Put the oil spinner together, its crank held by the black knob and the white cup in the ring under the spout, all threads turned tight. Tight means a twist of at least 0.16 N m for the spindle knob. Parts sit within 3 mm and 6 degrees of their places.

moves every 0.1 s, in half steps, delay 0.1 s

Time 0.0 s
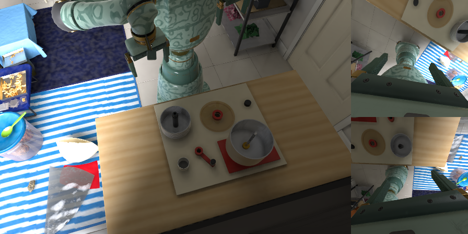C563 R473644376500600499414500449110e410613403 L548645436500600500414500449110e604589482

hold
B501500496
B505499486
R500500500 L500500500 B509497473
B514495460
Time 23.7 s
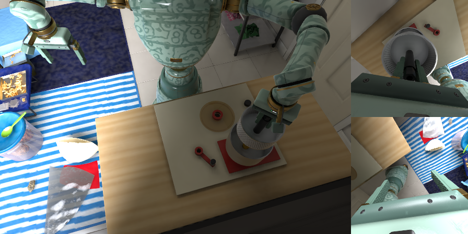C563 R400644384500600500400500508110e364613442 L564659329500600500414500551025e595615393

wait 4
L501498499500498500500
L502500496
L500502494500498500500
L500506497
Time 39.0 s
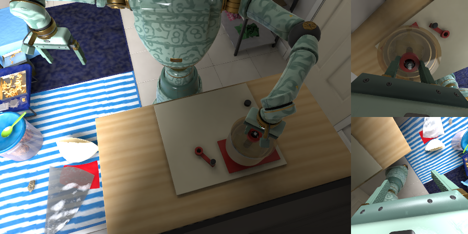C563 R400644384500600500400500508110e364613442 L564684328500600500414500551048e598629392

L501508501
L501510501
L501510501
L499510501
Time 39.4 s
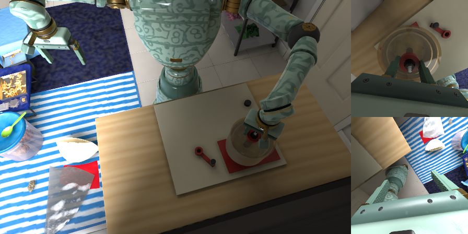C563 R400644384500600500400500508110e364613442 L564686328500600500414500551048e598631392

L499508501499498501500
hold
L501502501500500500500
hold
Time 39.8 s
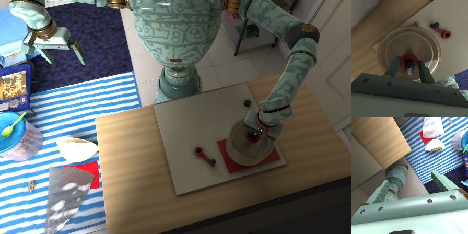C563 R400644384500600500400500508110e364613442 L564688328500600500414500550048e598632392

L500498500500500500500
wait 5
L500498503500500500514
hold
hold
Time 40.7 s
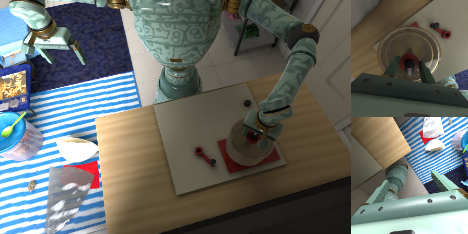C563 R400644384500600500400500508110e364613442 L564688328500600500414500551062e598632392

L500486500
L500462500
L494434500500490500500
L486412499500476500500
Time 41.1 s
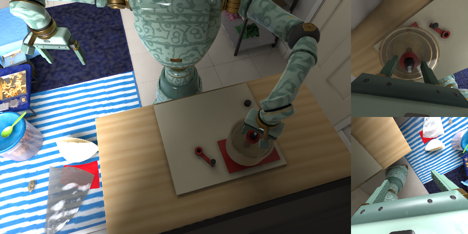C563 R400644384500600500400500508110e364613442 L564685328499600500414499550062e598630392

L468418497500466500500
L449440495501460499500
L432474494501450499500
L417506494501438499497
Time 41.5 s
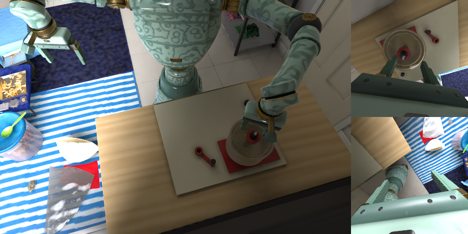C563 R400644384500600500400500508110e364613442 L558669327500600500404500530062e592620390

L414534497501428501500
L416552500501422501500
L425566500500416500500
L429576502500414500500
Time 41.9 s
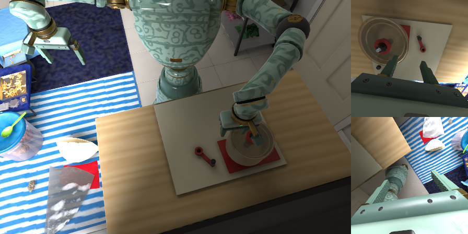C563 R400644384500600500400500508110e364613442 L540674326500600501402500480059e581619386

L436582504500416500500
L439592504500416500500
L445596504500420500500e453530486
L452598506501430501500e454534488
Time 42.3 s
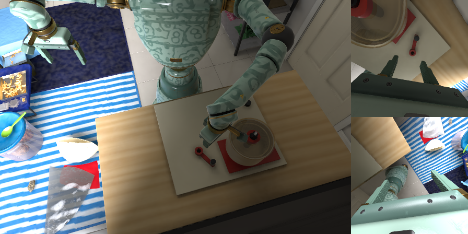C563 R400644384500600500400500508110e364613442 L526691326500600501432501426059e571623382

L463588507499446501500
L474574504499462501500
L484556503500478500500
L491540502500488500500
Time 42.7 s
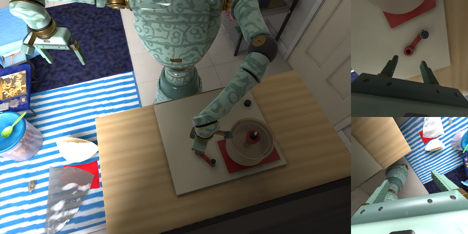C563 R400644384500600500400500508110e364613442 L518710327500600500468500405059e562631379

L496522501499494501500
hold
hold
hold
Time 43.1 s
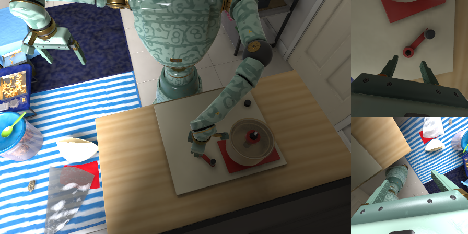C563 R400644384500600500400500508110e364613442 L516716327499600500474500404059e560634379

hold
L507520505
L514540506
L511552506
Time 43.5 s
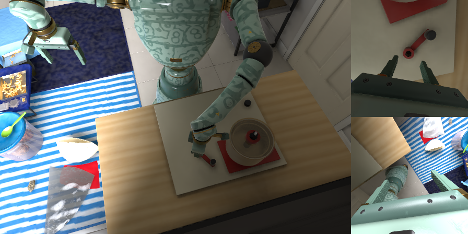C563 R400644384500600500400500508110e364613442 L517719328499600500474500404059e560635379

L504550502
L499540501
L499524501
L500510500
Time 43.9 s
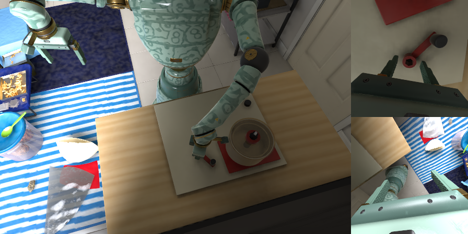C563 R400644384500600500400500508110e364613442 L518728328499600500473500404059e560642379

hold
hold
L500498500500500500464
hold
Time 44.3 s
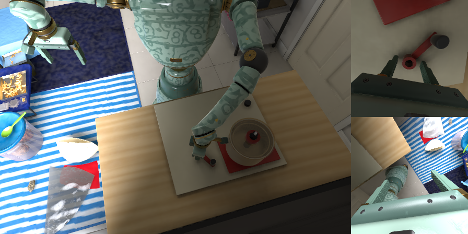C563 R400644384500600500400500508110e364613442 L518729328499600500473500404056e559643379

hold
hold
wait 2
L501476501500504500500
L504450502500510500500
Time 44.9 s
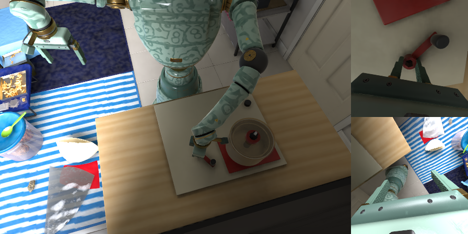C563 R400644384500600500400500508110e364613442 L518729328499600500473500404031e559643379

L511420501499528499500
L520400498499546499500e531440504
L529392496500564500500e536442508
L534396496500576500500e538452509
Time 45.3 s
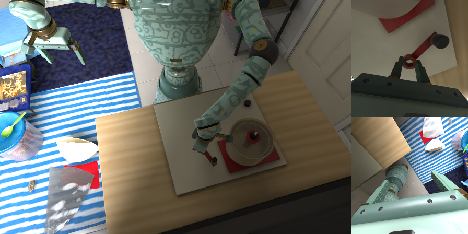C563 R400644384500600500400500508110e364613442 L521711328500600499450499413031e565634379

L538408498500582500500
L538414498500582500500
L541420498500582500500
L544424498500582500500
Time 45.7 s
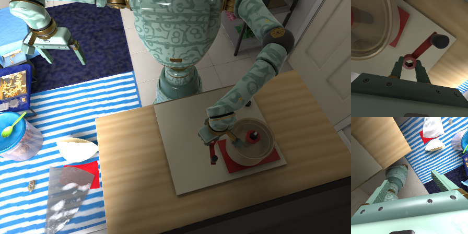C563 R400644384500600500400500508110e364613442 L529692327499600500410500456031e573625382

L548430500500580500500
L552430498499580499500
L559434500497580500500
L569438502500580500500
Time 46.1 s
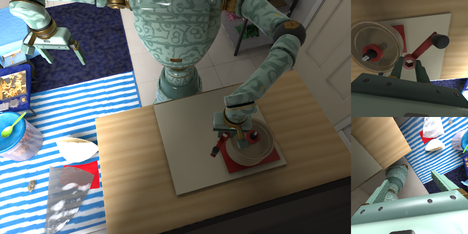C563 R400644384500600500400500508110e364613442 L539677327500600500401500513031e581622385

L581448503500576500500
L586462503499566499500
L582484504499550499500
L569504505500536500500
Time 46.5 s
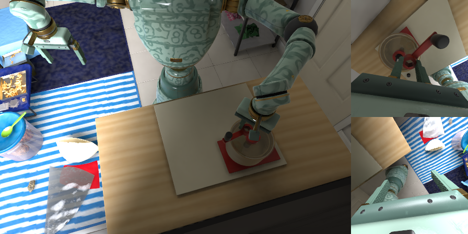C563 R400644384500600500400500508110e364613442 L556668327500600500421500561031e591622389

L545522505500520500500
L521532503500510500500
L507530502
L500524503
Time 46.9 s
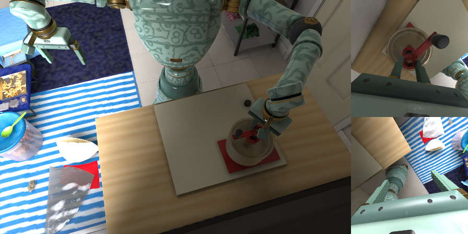C563 R400644384500600500400500508110e364613442 L564673328500600501430499571031e597625392

L499512501
L499504501
hold
hold
hold
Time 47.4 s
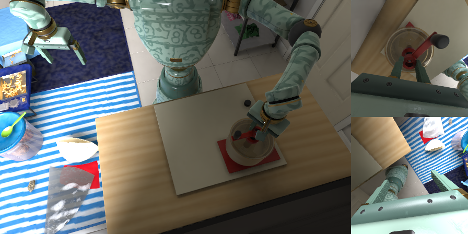C563 R400644384500600500400500508110e364613442 L564676328500600501430499571031e597627392

hold
hold
L500502500
L501506501
L501508501
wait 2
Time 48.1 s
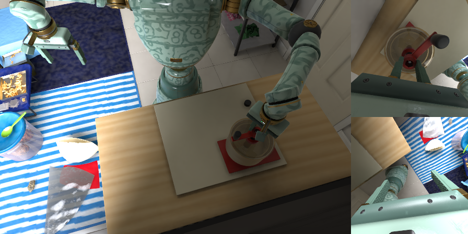C563 R400644384500600500400500508110e364613442 L564677328500600501430499571031e597628392

hold
L500500503
hold
L499500501
L497502500
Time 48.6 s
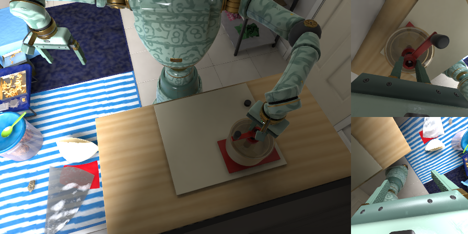C563 R400644384500600500400500508110e364613442 L564677328500600500430499571031e598628392

L499500499
L501502499
L504502499
L501502501
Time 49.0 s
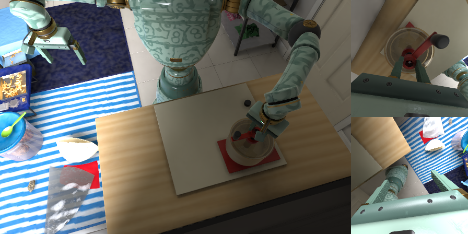C563 R400644384500600500400500508110e364613442 L564677328500600501430499571031e597628392

L500504503
L500508503
L501512501
L500500500
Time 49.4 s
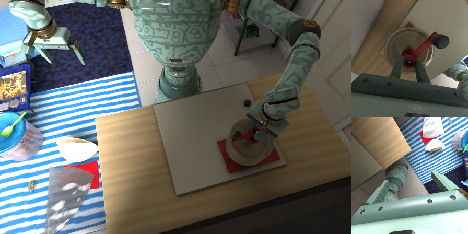C563 R400644384500600500400500508110e364613442 L564677328500600500430499571031e597628392

L500500500500500500500
L500498500
hold
hold
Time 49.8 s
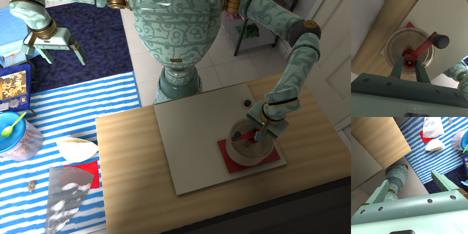C563 R400644384500600500400500508110e364613442 L564677328500600501430499571031e597628392

hold
hold
L501498501
L500496503
hold
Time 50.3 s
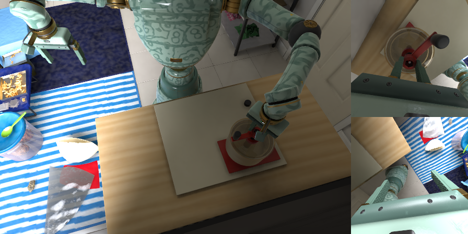C563 R400644384500600500400500508110e364613442 L564677328500600500430499571031e598628392

L501500504
hold
L499500501
hold
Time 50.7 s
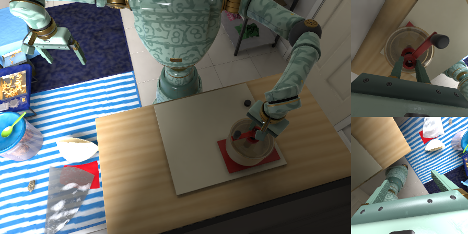C563 R400644384500600500400500508110e364613442 L564677329500600500430500571031e598628393

L497500497
L500500497
L506500500
L504500504
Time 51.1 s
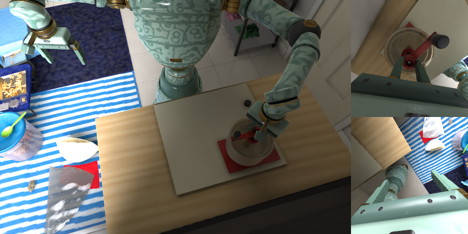C563 R400644384500600500400500508110e364613442 L564677328500600500430500571031e597628392

L500500506
hold
L499500501
L500504500
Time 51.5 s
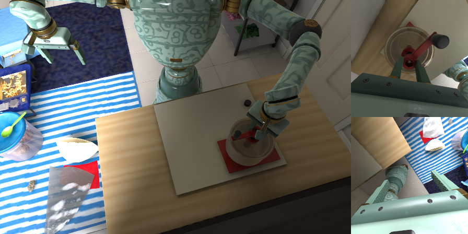C563 R400644384500600500400500508110e364613442 L564677328500600500430500571031e598628393

L500508500
L500514500
L499518501
L500500500
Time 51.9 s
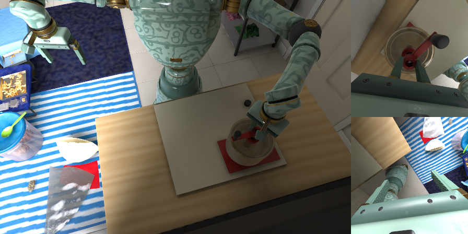C563 R400643384500600500400500508110e364613442 L564677328500600499430500571031e598628392

hold
hold
hold
hold
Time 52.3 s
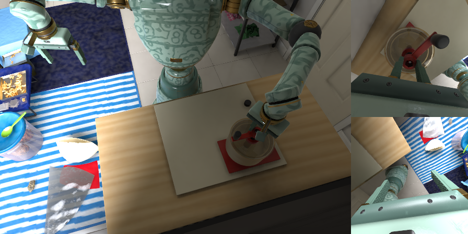C563 R400644384500600500400500508110e364613442 L564677328500600500430499571031e598628392

hold
hold
L499496501
hold
hold
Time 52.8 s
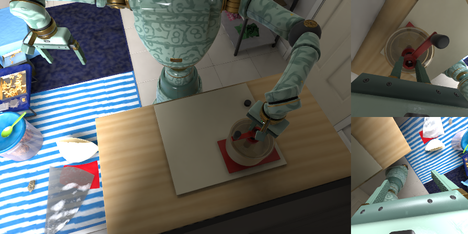C563 R400644384500600500400500508110e364613442 L564677328500600500430500571031e598628392

L499500501
L500500500
hold
L503498500
L503498503
L501498504
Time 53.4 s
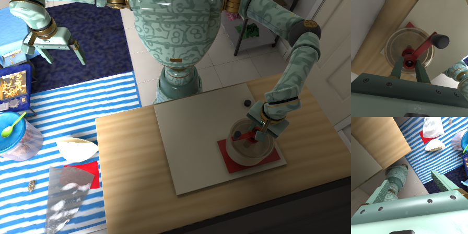C563 R400644384500600500400500508110e364613442 L564677328500600500430499571031e597628392

L498498504
L496498501
L497498497
L502498496
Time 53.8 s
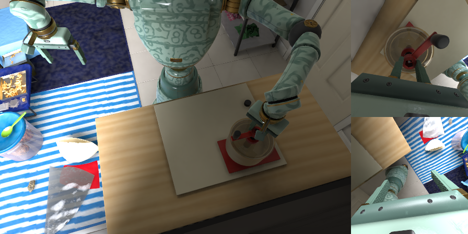C563 R400644384500600500400500508110e364613442 L564677328500600500430500571031e598628392

L504500499
L503500503
L498500504
L498504504
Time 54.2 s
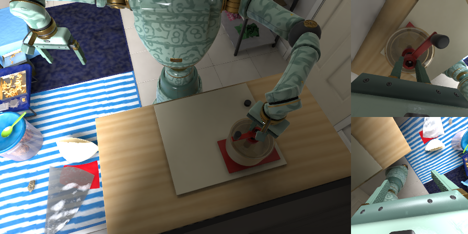C563 R400644384500600500400500508110e364613442 L564677328500600500430500571031e598628392

L500510503
L501514501
L500520503
L500500500
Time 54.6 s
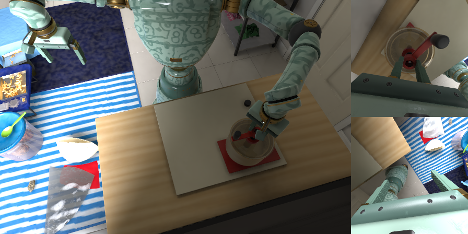C563 R400644384500600500400500508110e364613442 L564677328500600499430501571031e598628392

L500500500503500500500
L500500500
hold
hold
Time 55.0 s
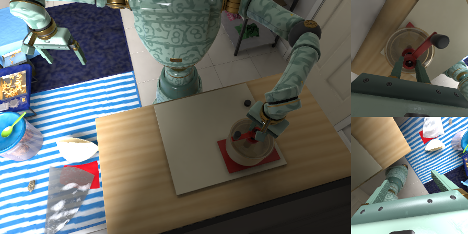C563 R400644384500600500400500508110e364613442 L564677328500600500430500571031e598628392

hold
hold
L500496503
hold
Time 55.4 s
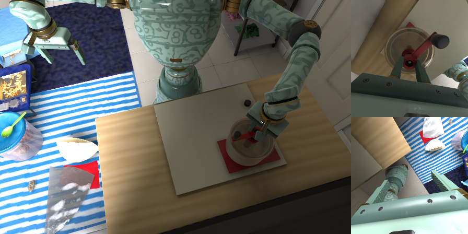C563 R400644384500600500400500508110e364613442 L564677328500600500430500571031e598628392

L500496500
hold
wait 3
L500500503
L500504503
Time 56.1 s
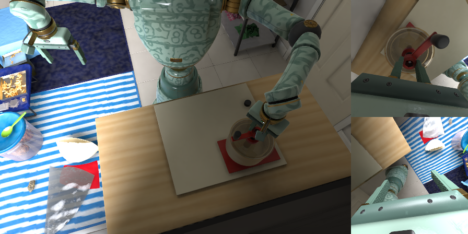C563 R400644384500600500400500508110e364613442 L564677328500600500430500571031e598628392

L500506500
L500508500
hold
hold
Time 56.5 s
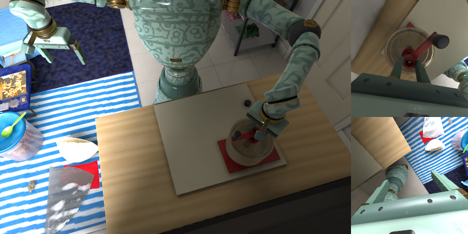C563 R400644384500600500400500508110e364613442 L564677328500600500430500571031e598628392

hold
L500506500
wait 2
L499506501
L500506503
L503506503
hold
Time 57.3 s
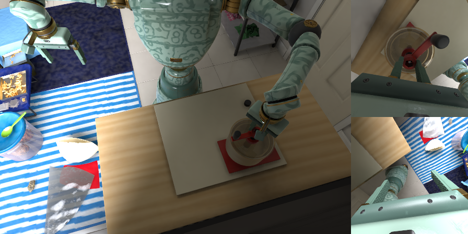C563 R400644384500600500400500508110e364613442 L564677328500600499430501571031e598628392

L503508500
hold
L503506497
hold
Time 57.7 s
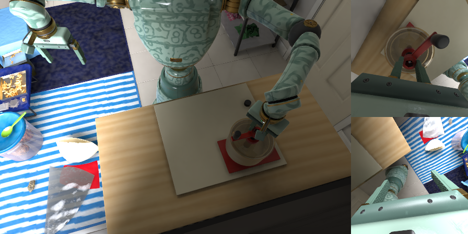C563 R400644384500600500400500508110e364613442 L564677328500600500430500571031e598628392

L501506499
L500506500
L501508501
hold
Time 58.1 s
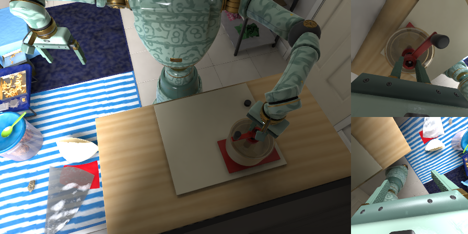C563 R400644384500600500400500508110e364613442 L564677328500600500430500571031e598628392

hold
hold
L499506499
L496508498
L497508500
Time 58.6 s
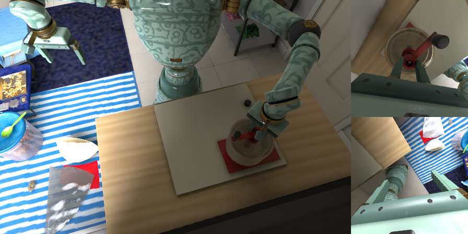C563 R400644384500600500400500508110e364613442 L564677328500600500430500571031e598628392

hold
L501498501
L501502501
L500506503
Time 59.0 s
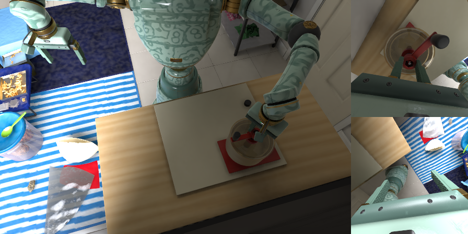C563 R400644384500600500400500508110e364613442 L564678328500600500430500571031e597629392

L499508501
L500508500
L500508500
L501508501
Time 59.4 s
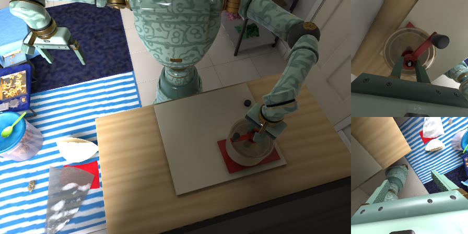C563 R400644384500600500400500508110e364613442 L564680328500600500430500571031e598630392

L501508501
L499508501
L499508501
L499510501
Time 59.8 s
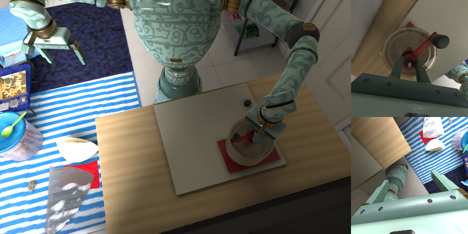C563 R400643384500600500400500508110e364613442 L564682328500600500430500571031e598631392

L500512500
L500512500503500500500
hold
L501510501501500499500
